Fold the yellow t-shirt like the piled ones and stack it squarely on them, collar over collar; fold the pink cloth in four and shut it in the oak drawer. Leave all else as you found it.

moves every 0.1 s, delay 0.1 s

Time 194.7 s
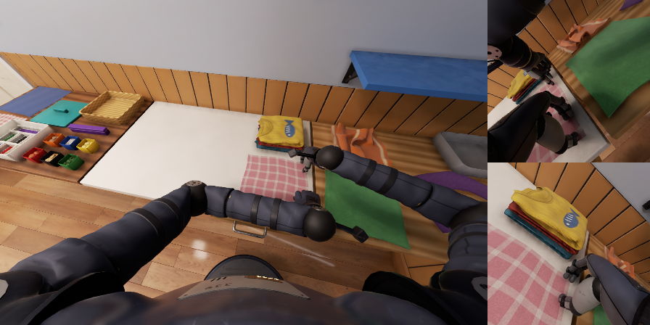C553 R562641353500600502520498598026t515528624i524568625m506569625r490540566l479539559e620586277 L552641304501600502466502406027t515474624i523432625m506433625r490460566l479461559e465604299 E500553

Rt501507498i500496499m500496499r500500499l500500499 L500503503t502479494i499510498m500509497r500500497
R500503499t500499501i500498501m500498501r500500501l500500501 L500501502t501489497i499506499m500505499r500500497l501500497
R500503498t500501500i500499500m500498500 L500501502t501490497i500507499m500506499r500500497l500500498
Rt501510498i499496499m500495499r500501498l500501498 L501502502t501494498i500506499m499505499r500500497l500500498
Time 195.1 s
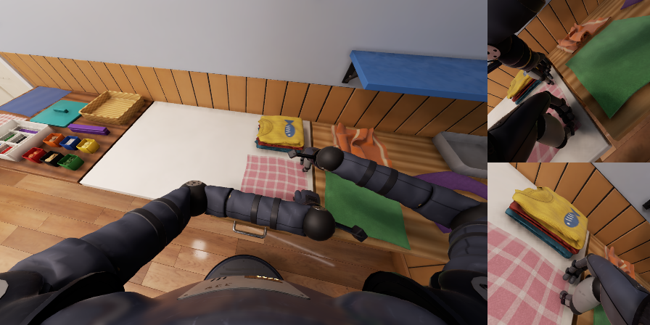C553 R562641353500600502520498598019t515531623i524565625m506566625r490540566l479539559e620586277 L552642305501600502466503406000t516456619i523440623m506441622r490460562l479460555e464604299 E500553

R500503498t502519494i499490497m500490496r500500497l501500497 L501502502t501494498i500506499m499505499r500500497l500500498
R500503498t502518494r500500497l501500497 L501502501t501493498i499506499m500504499r500499497l500499498
Rt502515495i499492498m500494498r500500497l501501498 L501503501t500492497i499507498m500504499l500499498
R500502499i499496499m500496499r500500497l500500498 L500503502t500491497i499507498m500504499r500499498l500499498
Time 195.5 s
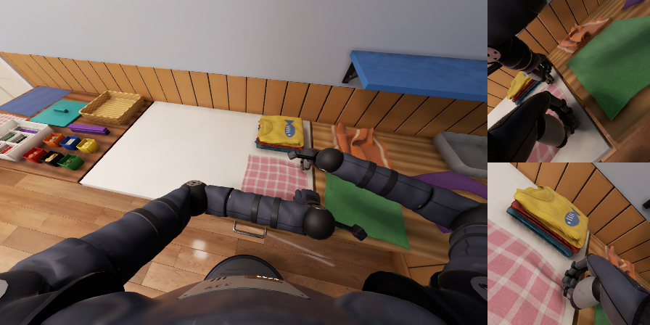C553 R562642352500600502520498598000t517547619i523557623m506557621r490540562l479540556e620586276 L552642305501600503466503406000t517456620i523442624m506445622r490459558l479460553e465603299 E500553

R500503498i499495499r500500497l500500498 L500503502t501490497i499507498m500504499r500499498
R500503498t501506498i500494499m499496500r500500497l500500498 Lm500504499l500499499
R500503498l500501498 L500503502t501490496i499507498m500505499r499499499l500499499
R500504498t501507497i499494498m500496499r500501497l500501498 Lt501489496i499508498r499499499
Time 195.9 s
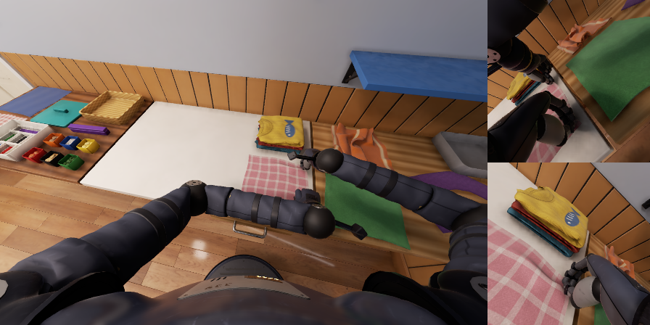C553 R561642352500600503520497598000t516548619i523556623m506554622r490540559l479540553e621586276 L553642306501600503466503406000t517455621i523443624m506446623r490459557l478458551e465603299 E500553

R500504498t501508497i499493498m500496498l500501498 L500504502i499509498m500505498r499498499
R500504498 L500504502m500505497
R501504498m500496499r499501499l500501499 L501504503t501488495i498509497m499506497
R501504498t501509497 Lt500487495
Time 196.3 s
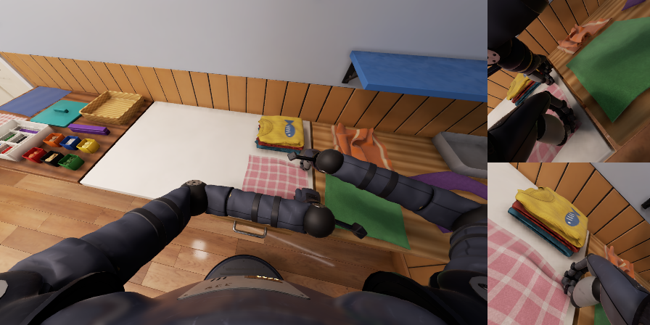C553 R561642351500600503520497598000t516548620i523555624m506553622r490541557l478541551e621586276 L553642307501600503466503406000t517456621i523444624m506447622r489457556l478458551e465603299 E500553

Ri498493498r499501499 L500503502
Rt501510496i498492498m500495498r500502499 Lm500505498
Lt501487494
Rt501511495i499491497 Li499510497m500506498
Rm499495498
Lt501486494
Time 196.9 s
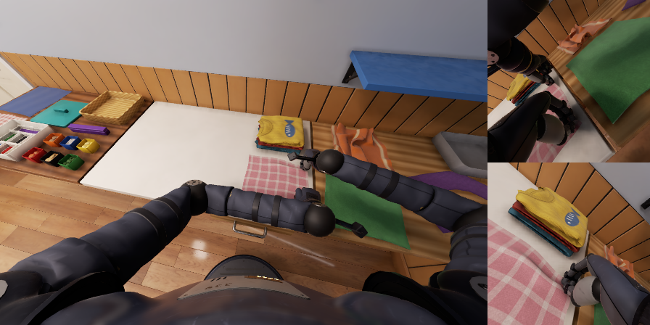C553 R561642351500600503520497598000t516548620i524554624m506553623r490543556l478542551e621586276 L553642307501600503466503406000t517456622i523444625m505448623r489457556l478458551e465603299 E500553

Rm499494498
L500504500t501485494i498510496m500506497
Rm500495497
Ri497491497
R498502499499499499500 L498502501499499500500
R496498500498499498500 L495498502499499499500t501485493
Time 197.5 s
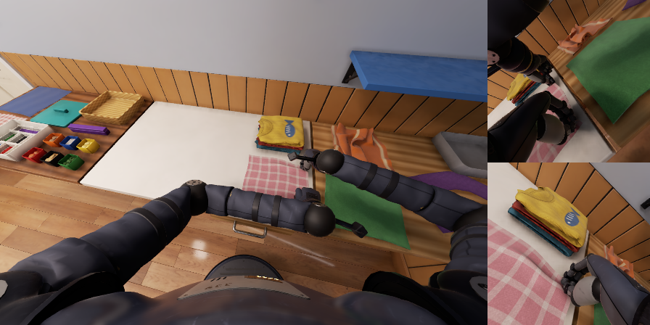C553 R561641351500600503520497598000t516548620i523554625m506551623r490543556l478542551e621586276 L553641307501600503466503406000t517456622i524444625m506449623r489457556l478458551e465603299 E500553

R494494501498499497500t501512495 L493494502499500498500
R491490502499500496500 L492489502499500497500
R490488502499500496500 L491488501499500497500
R491488502499500496500m500495498 L491488501499500497500
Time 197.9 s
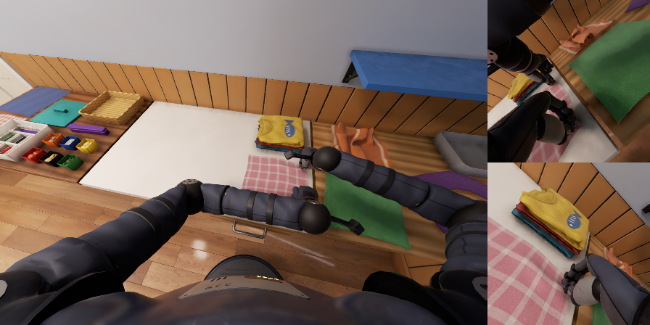C553 R558639351505600501519498598000t516548621i523555625m506551623r490543556l478542551e618586280 L550638307504600501466503406000t517456622i524444625m506449623r489457556l478458551e460603300 E500553

R493490502t499495504i501496501m501500503r500497510l501497509 L493491502500500497500
R496496501500500498500i501496500
R499499500500500499500t499495502i500498499m500501501 L499499500
Rt500508497i498492497m499495498r500500501l500501500
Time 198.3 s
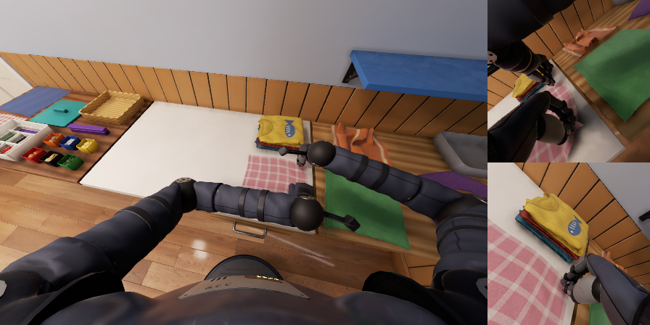C553 R556635351508600501519498598000t516544624i524553626m507552626r490540565l479539559e616587282 L548635308508600501466504406000t517456622i524444625m506449623r489457556l478458551e458603301 E500553

Rt500507497i499494498m499496498r500500497l501500497
Rt499503499i499496499m500497499l501500497
Rt500501499i499498499m500500499
R502500499t499493501i500506501m501508501r500500501l500500501
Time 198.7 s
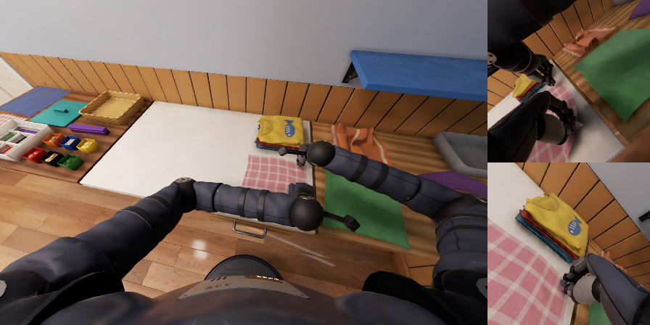C553 R556635351508600500519498598000t516544624i524552626m506551625r490540563l479539557e616587282 L548635308508600501466504406000t517456622i524444625m506449623r489457556l478458551e458603301 E500553

R503501499501500501500t499481501i501514501m500518501r500500502
R504502499501500502500t499476501i501517500m500516500l500500502
R505502498501500502500t500482500i500517499m500516500r500500502l500500502
R505503498502500502500i499510499r500500502
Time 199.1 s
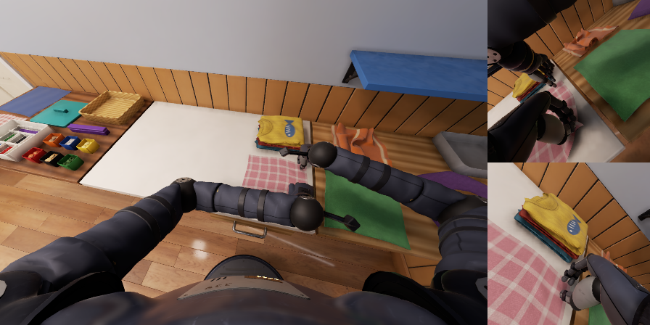C553 R558636351506600501519497598027t515525625i525567626m506567625r490540564l479539558e618586280 L548635308508600501466504406000t517456622i524444625m506449623r489457556l478458551e458603301 E500553

R504503498502500502500
R503503499501500502500
R504504499501501502500
R504505499
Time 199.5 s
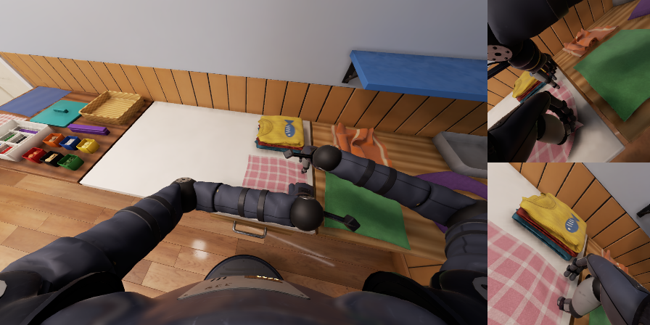C553 R559637351504600503519496598040t515520625i524574625m506575626r490540566l479539560e620586277 L548635308508600501466504406000t517456622i524444625m506449623r489457556l478458551e458603301 E500553

R503505498501500501500
R502505499
R501505499500500501500
R501504499500500501500
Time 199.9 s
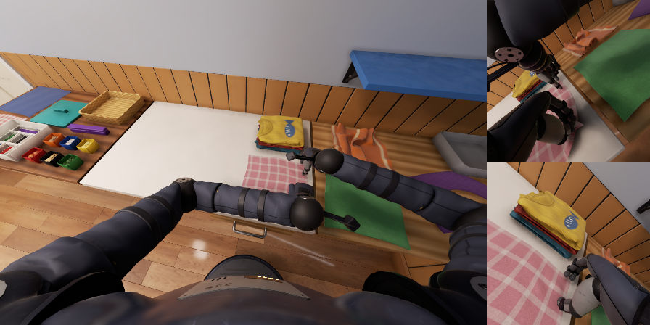C553 R560639350502600505520495598040t515520625i524574625m506575626r490540566l479539560e620586276 L548635308508600501466504406000t517456622i524444625m506449623r489457556l478458551e458603301 E500553

R500503500
R500501500
hold
hold
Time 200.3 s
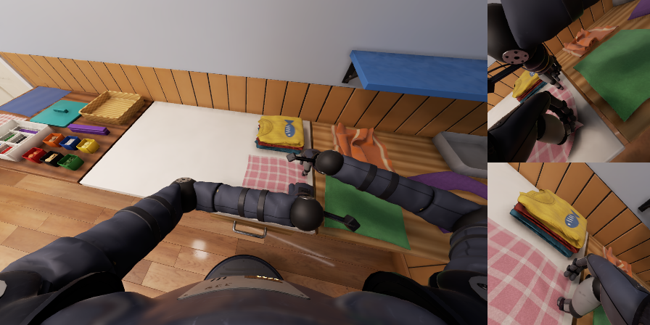C553 R561640350501600505520495598040t515520625i524574625m506575626r490540566l479539560e621586275 L548635308508600501466504406000t517456622i524444625m506449623r489457556l478458551e458603301 E500553

hold
R500501500
R500503500
R500503500
R500503500
R500504500
